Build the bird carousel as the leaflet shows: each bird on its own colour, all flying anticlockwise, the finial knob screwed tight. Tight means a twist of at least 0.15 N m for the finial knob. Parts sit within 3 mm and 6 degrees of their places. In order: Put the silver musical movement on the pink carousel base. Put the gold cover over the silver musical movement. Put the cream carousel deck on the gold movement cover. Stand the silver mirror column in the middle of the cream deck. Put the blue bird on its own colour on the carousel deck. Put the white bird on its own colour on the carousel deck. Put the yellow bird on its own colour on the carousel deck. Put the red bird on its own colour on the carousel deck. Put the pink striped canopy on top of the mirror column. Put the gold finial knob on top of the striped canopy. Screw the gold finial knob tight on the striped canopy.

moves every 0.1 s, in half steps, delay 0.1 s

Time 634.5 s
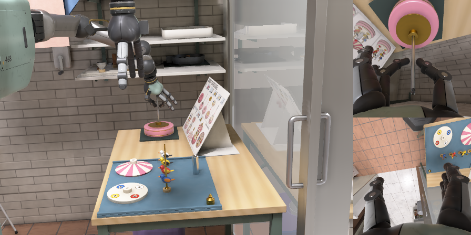C516 R465538481500600500504500600126t500425645i523574647m500574647r477574647e417451424 L470615703517586548407498537007t500515643i523417643m500490643r477416642e393511665

L498540497t500502502i500481487m500495503r500482487
L496522498t500505502
Lt500501501i500484489m500499501r500485489
Lt500495498i500500499m500508497r500501500
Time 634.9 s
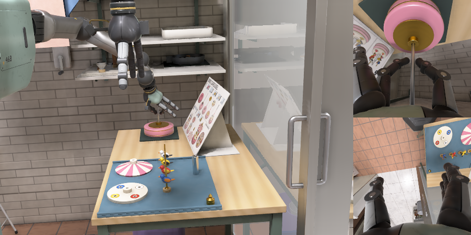C516 R465538481500600500504500600126t500425645i523574647m500574647r477574647e417451424 L470619703518585550407498537013t500517644i523400631m500486646r477400631e395513665

Lt500500501i500498498m500500501r500498498
Lt500505501m500491502
L499498498502500499500t500510501m500484502
Lt500512501m500485501
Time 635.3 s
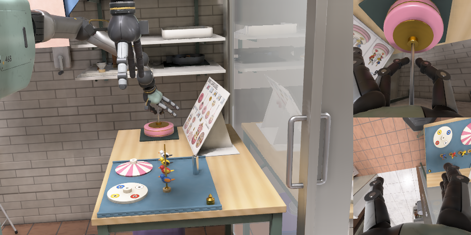C516 R465538481500600500504500600126t500425645i523574647m500574647r477574647e417451424 L470619703519585550407498537019t500519645i523398630m500482647r477398630e395513665

Lt500512500m500488500
L496496498498500501500
Lm500497500
hold
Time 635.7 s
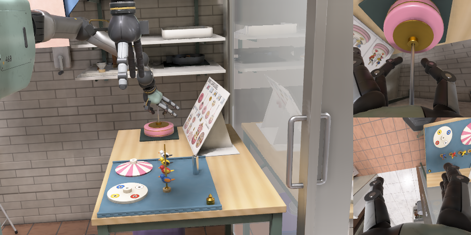C516 R465538481500600500504500600126t500425645i523574647m500574647r477574647e417451424 L470619703518585549407498537041t500530645i523398629m500471647r477398629e395513665

hold
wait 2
L494486487t500502500m500498500
L489474473t500505500m500495500
L485464460t500505500m500495500
